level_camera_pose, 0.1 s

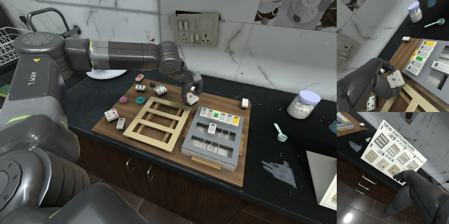R 552 317 -128, 0 100 0, 41 0 91, 96, tips 15 -12 123, 21 106 124, 4 106 125, -13 107 122, -28 104 102. L 81 425 500, -1 100 -1, -76 -1 -66, 42, tips 15 -18 124, 24 -76 126, 6 -76 125, -10 -41 57, -22 -41 51. Base. Head 38 44. Camera 541, -1 72 70, 100 2 0
R638579218500600500541500591096t500500500i500500500m500500500r500500500l500500500 L520606375499600499424499434042t500500500i500500500m500500500r500500500l500500500 B500500500 E500500

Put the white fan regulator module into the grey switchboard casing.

L525606362500600499443500418028t501477495i499512498m499512497r500498499l500500499
